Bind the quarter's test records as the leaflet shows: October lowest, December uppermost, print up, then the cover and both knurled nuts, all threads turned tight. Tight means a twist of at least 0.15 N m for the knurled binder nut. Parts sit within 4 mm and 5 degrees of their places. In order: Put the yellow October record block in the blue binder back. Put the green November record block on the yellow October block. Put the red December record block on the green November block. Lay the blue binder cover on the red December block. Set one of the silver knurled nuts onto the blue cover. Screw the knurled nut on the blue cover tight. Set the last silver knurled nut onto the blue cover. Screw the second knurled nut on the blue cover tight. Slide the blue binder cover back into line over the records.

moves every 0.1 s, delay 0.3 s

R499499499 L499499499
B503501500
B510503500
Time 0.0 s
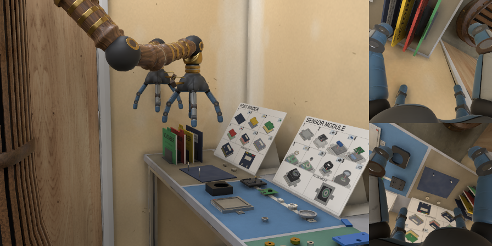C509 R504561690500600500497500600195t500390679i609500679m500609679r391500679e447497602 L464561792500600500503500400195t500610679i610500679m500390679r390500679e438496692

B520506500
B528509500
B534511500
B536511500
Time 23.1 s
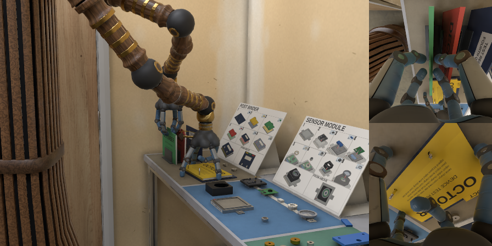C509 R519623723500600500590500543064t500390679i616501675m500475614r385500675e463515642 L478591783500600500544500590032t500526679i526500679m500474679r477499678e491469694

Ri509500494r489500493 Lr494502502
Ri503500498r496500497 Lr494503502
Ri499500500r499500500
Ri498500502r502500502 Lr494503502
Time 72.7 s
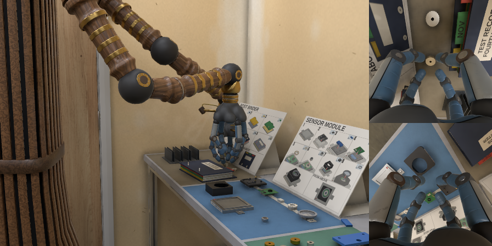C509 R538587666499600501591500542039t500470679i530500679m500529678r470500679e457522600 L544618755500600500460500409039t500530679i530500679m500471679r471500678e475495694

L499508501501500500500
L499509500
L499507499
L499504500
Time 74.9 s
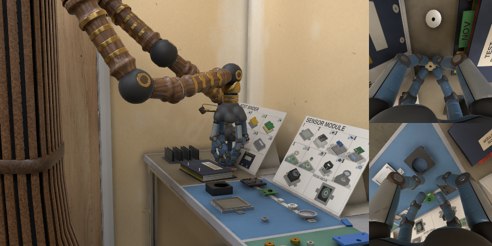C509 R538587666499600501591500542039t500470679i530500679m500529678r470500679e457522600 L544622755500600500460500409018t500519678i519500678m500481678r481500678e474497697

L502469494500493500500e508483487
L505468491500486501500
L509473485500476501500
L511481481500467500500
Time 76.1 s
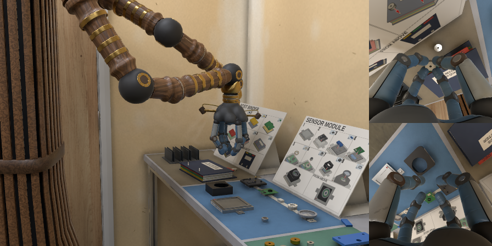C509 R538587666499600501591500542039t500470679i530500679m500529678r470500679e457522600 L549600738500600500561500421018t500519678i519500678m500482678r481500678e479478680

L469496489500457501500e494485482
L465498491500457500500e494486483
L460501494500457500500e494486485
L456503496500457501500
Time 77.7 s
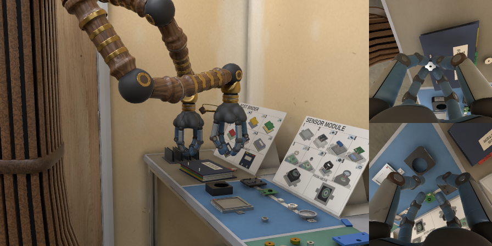C509 R538587666499600501591500542039t500470679i530500679m500529678r470500679e457522600 L501603729499600500554500584018t500519678i519500678m500482678r481500678e473460660

L498509501500500499500
L498512501
L498512501
L499510500
L499508500m501514492
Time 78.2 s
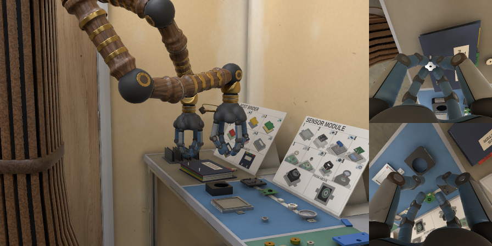C509 R538587666499600501591500542039t500470679i530500679m500529678r470500679e457522600 L501606729500600500554500584018t500519678i519500678m500481678r481500678e473462661

L499506501
L499504501
L499503500
L499501500499499499500
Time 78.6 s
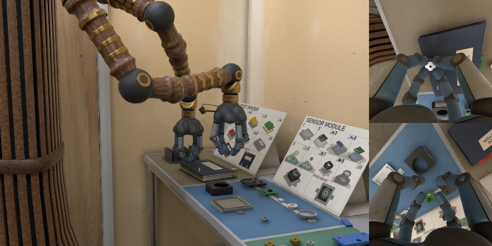C509 R538587666499600501591500542039t500470679i530500679m500529678r470500679e457522600 L500611729500600500554500584018t500519678i519499678m500481678r481500678e472465662

hold
L499500501500500500500
hold
L499499500
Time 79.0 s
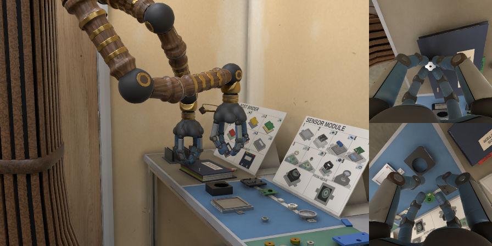C509 R538587666499600501591500542039t500470679i530500679m500529678r470500679e457522600 L501612729500600500554500584018t500519678i519500678m501481678r481500678e472466663

L499499500t500489494i486500492m500515492r514500493
L499502500t500488493i484500491m500517491r515500492
L499504501
L499503501500501500500i484499491
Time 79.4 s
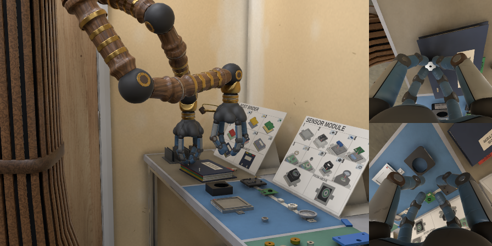C509 R538587666499600501591500542039t500470679i530500679m500529678r470500679e457522600 L501612729500600500554500584018t500519678i519500678m501481678r481500678e472466663

L499502500500505500500
L499501500499522500500
L499501500499540500500
L499501500500548499500
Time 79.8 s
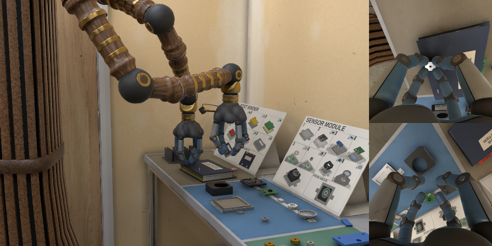C509 R538587666499600501591500542039t500470679i530500679m500529678r470500679e457522600 L501613729500600500554500584017t500518678i519500678m501481678r481500678e472467663

L499501500500549499500
L499501500500549500500
L499501500500550500500
L499501500499550500500
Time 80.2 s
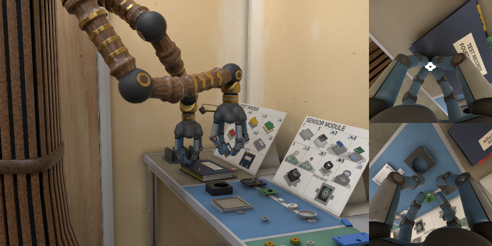C509 R538587666499600501591500542039t500470679i530500679m500529678r470500679e457522600 L501614729500600499583501556017t500518678i519499678m500481678r481500678e463475659

L498501500499549500500e466534504
L498501500499549499500
L499501500499549499500
L499501500499549500500t500489494i484501491m500518490
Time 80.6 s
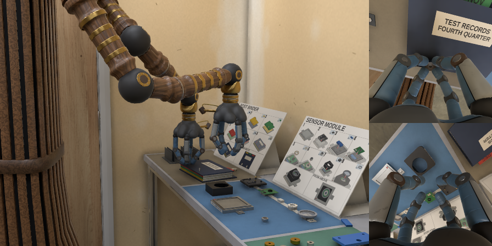C509 R538587666499600501591500542039t500470679i530500679m500529678r470500679e457522600 L501614729499600500599501485017t500518678i519499678m500481678r481500678e450488657

L499501500500550500500
L499501500499550500500
L499501500499549500500
L499501500499549499500e469532526
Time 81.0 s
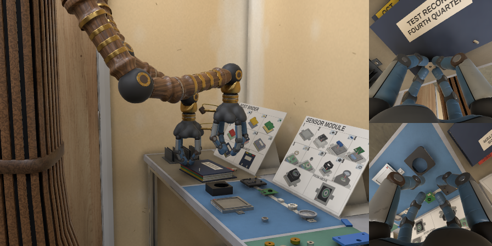C509 R538587666499600501591500542039t500470679i530500679m500529678r470500679e457522600 L501614729499600500564501423017t500518678i519499678m500481678r481500678e435501660

L499501500499549499500
L499501500499549500500
L499501500499550500500
L499501500499550500500
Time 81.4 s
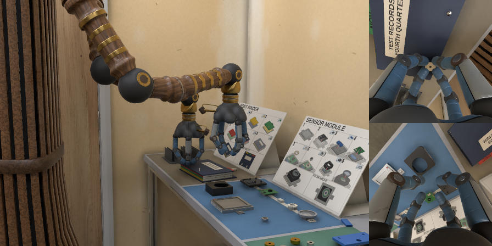C509 R538587666499600501591500542039t500470679i530500679m500529678r470500679e458522600 L501614729499600501486501401017t500518678i518499678m500481678r481500678e420514668

L499501500499549500500
L499501500499549500500m502518489r515499491e481522544
L499501500499549500500
L499501500499550500500
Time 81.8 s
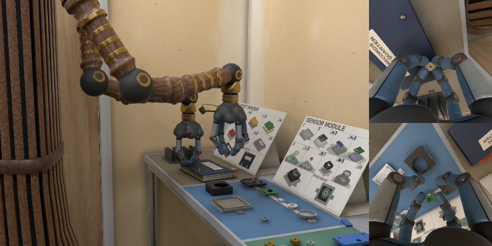C509 R538587666499600501591500542039t500470679i530500679m500529678r470500679e458522600 L500614729500600501422501437017t500518678i518499678m500481678r481500678e408526682

L499501500499550500500
L499501500500548500500
L499500500500547500500
L499500500500547500500e500504516
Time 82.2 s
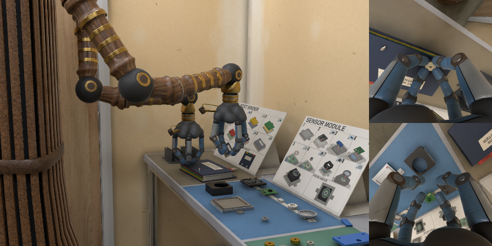C509 R538587666499600501591500542039t500470679i530500679m500529678r470500679e458522600 L500614729500600501400500496017t500518678i518500678m500482678r481500678e400534699

L499501500499547501500e503501506
L499500500500547500500e503501503
L499500500500547500500e502501503
L499500500500546500500e502501503
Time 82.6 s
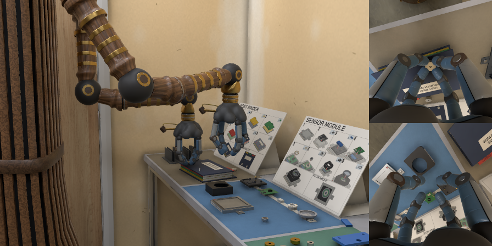C509 R538587666499600501591500542039t500470679i530500679m500529678r470500679e458522600 L500614729501600501428500570017t500518678i518500678m501482678r481500678e397536709

L499500500500546500500e502500503
L499500500500546500500e501500503
L499500500500546499500e501501504
L499500500500536499500m500517490r514499493e501501503
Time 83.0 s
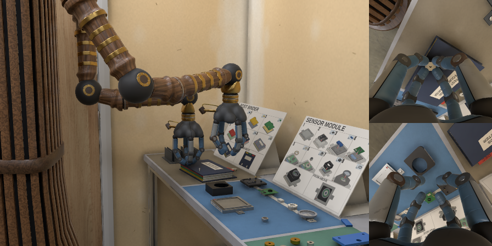C509 R538587666499600501591500542039t500470679i530500679m500529678r470500679e458522600 L500614729500600500491500600017t500519678i519500678m501482678r481500678e398536709

L499500500500517500500
L499500500500504500500
hold
hold
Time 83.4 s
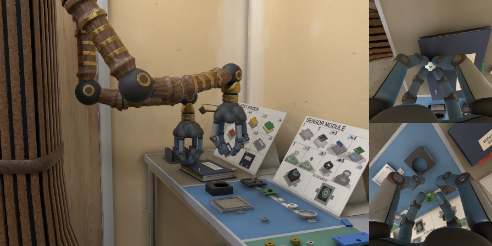C509 R538587666499600501591500542039t500470679i530500679m500529678r470500679e458522600 L501614729501600500548500588017t500518678i519500678m501481678r481499677e398536709

L499500500500499500500t500494497i492500496m500509495r508500496e503499498
L499500500500498500500t500499500i499500500m500501500r501500500e504498494
L499499500500496500500t500501500i501500500m500499500r499500500e504498491
L498499500500492500500t500502500i501500500m500499500r498500500e505497488
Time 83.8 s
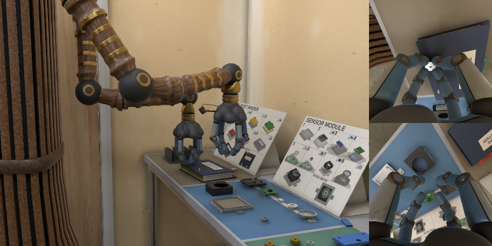C509 R538587666499600501591500542039t500470679i530500679m500529678r470500679e458522600 L500614729500600500556500583017t500518678i518500678m500481678r481499678e398536709

L498498499500476500500t500502499i502500499m500498499r498500499
L498497500500460500500t500502499i502500499m500497499r497500499
L499498500500453500500t500506500i506500500m500494500r494501500
L499499500501451500500t500506501
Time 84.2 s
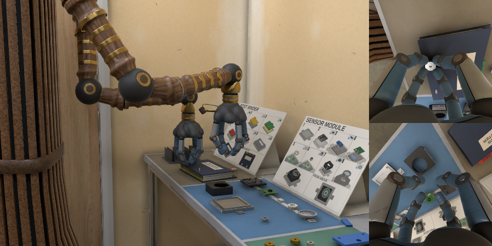C509 R538587666499600501591500542039t500470679i530500679m500529678r470500679e458522600 L500614729500600500546500589022t500521678i521500678m501479679r479499678e399535704

L499499500501451500500m499496501r496501501
L499499500501452500500t500501501i502500501
L499499500501455500500
L499499500501459500500e519483475
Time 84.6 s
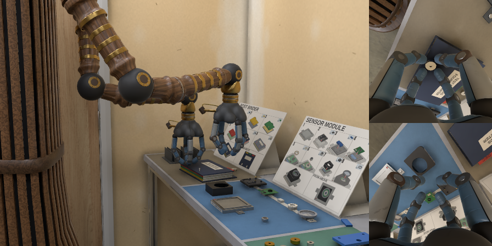C509 R538587666499600501591500542039t500470679i530500679m500529678r470500679e458522600 L500613729500600499477501597033t500527679i526500678m501474678r474500678e405529689

L499499500501458500500
L499500501501455500500
L499499500501453500500
L499499500501452500500
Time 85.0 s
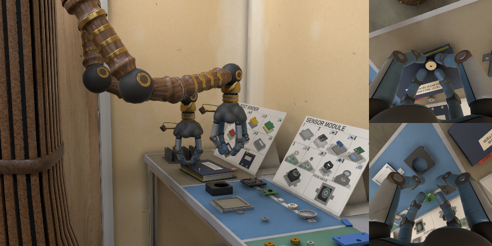C509 R538587666499600501591500542039t500470679i530500679m500529678r470500679e458522600 L500613729500600500421500562034t500527679i527500679m500473679r473500678e413521675

L499499500500452500500
L498499500500452500500
L499499501501452500500
L499499501501452501500e537468490
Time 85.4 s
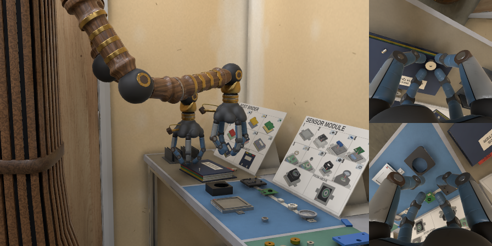C509 R538587666499600501591500542039t500470679i530500679m500529678r470500679e458522600 L500613729500600500400500494034t500527679i527500679m500473679r473500678e425510664

L499499500500452501500
L499499500500452500500
L499500501501452500500
L499499501501452500500e536469502
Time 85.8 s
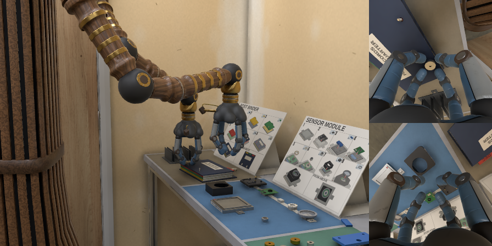C509 R538587666499600501591500542039t500470679i530500679m500529678r470500679e457522600 L500613729499600500430500429034t500527679i527500679m500473679r473500678e439497658

L499499500500452500500
L499499500500452500500
L499499501500452500500
L499499501500452501500
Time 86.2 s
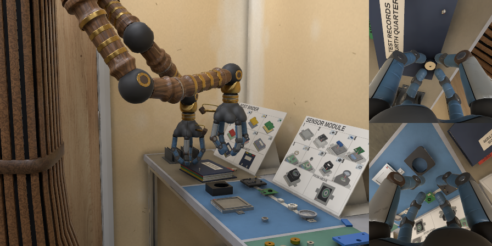C509 R538587666499600501591500542039t500470679i530500679m500529678r470500679e457522600 L500613729500600500496500400034t500527679i527500679m500473679r473500678e454483657

L498499501500452501500
L499499501500453500500e532473519
L499499500500452500500
L499499500500452500500
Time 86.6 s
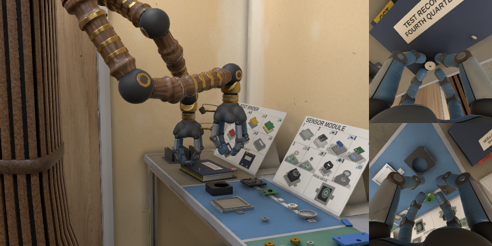C509 R538587666499600501591500542039t500470679i530500679m500529678r470500679e457522600 L500613729499600499564500423034t500527679i527500679m500473679r473500678e468471661

L498499501500452501500e516488515
L498500501500452501500e505497506
L498501500500452500500e501501502
L499501500500452500500e501502502
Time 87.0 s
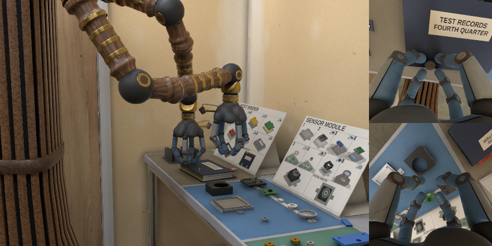C509 R538587666499600501591500542039t500470679i530500679m500529678r470500679e457522600 L501613729500600499599499486034t500527679i527500679m500473679r473500678e481460669

L499502500500453500500e500503501
L499502500500454500500e500504502
L499502500500465500500e499504501
L499500501500483500500
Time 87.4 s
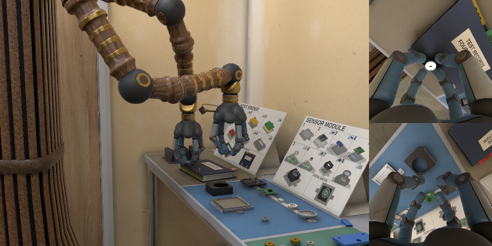C509 R538587666499600501591500542039t500470679i530500679m500529678r470500679e457522600 L500614729500600499583500555034t500527679i527500679m500473679r473500678e482459670

L498500501t500501500
hold
hold
L498500501500501500500t500494500i495500500m500505500r505500500
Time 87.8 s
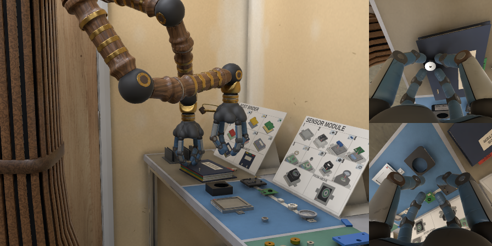C509 R538587666499600501591500542039t500470679i530500679m500529678r470500679e457522600 L501614729501600500554500584034t500527679i527500679m500473679r473500678e481460670

Lt500490500i490500500m500510500r510500500
L499500501500501500500t500496498i494500497m500506497r506500497
L499500500500502500500t500491495i486500493m500513493r513500493
L499500500500506500500t500490494i486500492m500514492r514500492
L499499501500513500500t500492497i490500496m500509496r510500496
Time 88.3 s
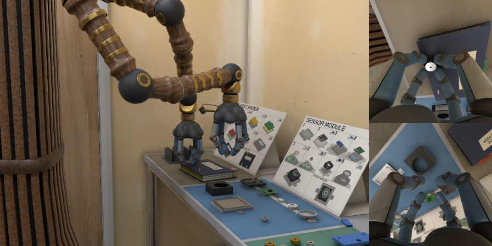C509 R538587666499600501591500542039t500470679i530500679m500529678r470500679e457522600 L500614729500600500554500584025t500522679i523500679m500477679r477500679e481460670

L499498501499527500500
L499498500499541500500m501509496
L499499500500547499500t500493496i489501494m501511495r511500494
L499499500500548499500t500491495i487501493m501513494r513499493
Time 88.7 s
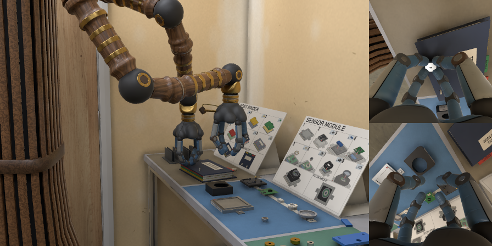C509 R538587666499600501591500542039t500470679i530500679m500529678r470500679e457522600 L500614729500600500560500580018t500519677i518500677m499481677r480500677e480461669

L499499501500548500500t500490494i486501492m501514492r515499492
L499499500500548500500
L499499501500547499500
L499499501499547499500t500490495m500513493
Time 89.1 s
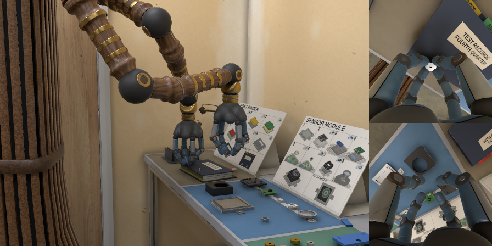C509 R538587666499600501591500542039t500470679i530500679m500529678r470500679e457522600 L500614729500600500598500522018t500519678i518500677m500481677r480500677e468472661

L499499501499548500500
L498499501500548500500e466533502
L498499501500547499500
L498499501499547499500
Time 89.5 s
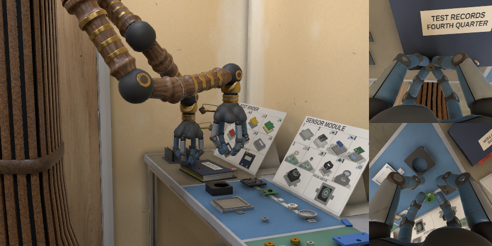C509 R538587666499600501591500542039t500470679i530500679m500529678r470500679e457522600 L500614729499600500588501452018t500519678i518500677m500481677r481500677e454484657

L499499501499548500500
L499499502500548500500
L499499502499547500500
L499499501499547500500
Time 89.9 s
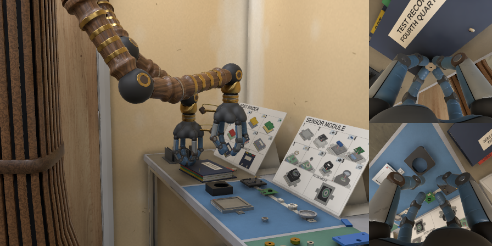C509 R538587666499600501591500542039t500470679i530500679m500529678r470500679e457522600 L500614729499600500533501406018t500519678i518500677m500481677r481500677e439498658

L498499501499548499500i486502492r514501492
L498499502499548499500
L499499501500547500500
L499499501500547500500
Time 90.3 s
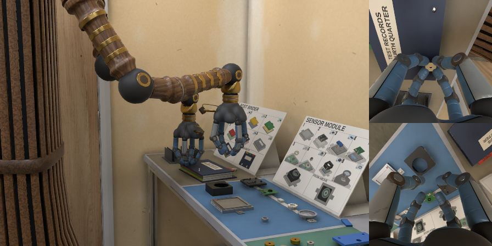C509 R538587666499600501591500542039t500470679i530500679m500529678r470500679e457522600 L500614729499600501462500407018t500519678i518500677m500481677r481500677e425510665

L499499501499548500500
L499499501499548500500
L499499501499547500500
L499499501499547500500e483520543
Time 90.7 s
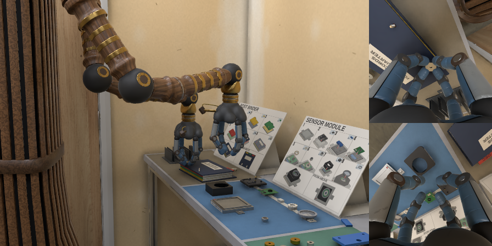C509 R538587666499600501591500542039t500470679i530500679m500529678r470500679e457522600 L500614729500600501410500456018t500519678i518500677m500482677r481501677e412522676

L499499502499548500500
L499499502499548500500
L499499501499547500500
L499499501499547500500
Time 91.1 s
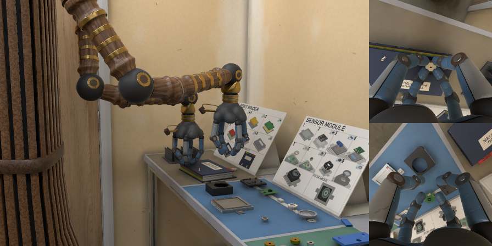C509 R538587666499600501591500542039t500470679i530500679m500529678r470500679e458522600 L500614729500600501402500518018t500519678i518500677m500482677r481501677e403531693

L499499501499548500500e498505518
L499499501500548500500e501502507
L499499500500547499500e501501503
L499499500499547499500e501501503
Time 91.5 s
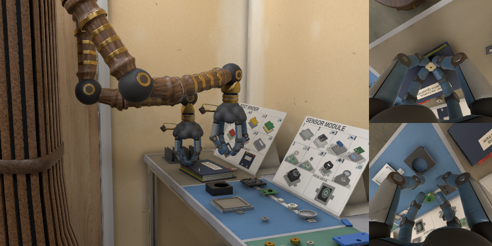C509 R538587666499600501591500542039t500470679i530500679m500529678r470500679e458522600 L500614729500600501446500584018t500519678i518500677m500482677r481501677e398536707

L499499500499548500500e502501504
L499499500500545500500e503500504
L499499500500528500500
hold
